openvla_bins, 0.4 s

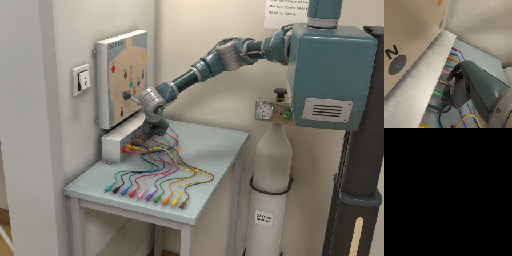R -163 43 1611, -30 86 42, 36 -31 88, 8, tips 16 30 106, 18 60 108, 7 45 63, -10 43 55, -22 42 50. Base. Camera 656, 4 -93 -36

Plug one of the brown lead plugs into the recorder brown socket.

135 130 125 114 146 153 20 128 129 128 128 129 128 128 128 128 128 128 128 128 128 128 128 128 128
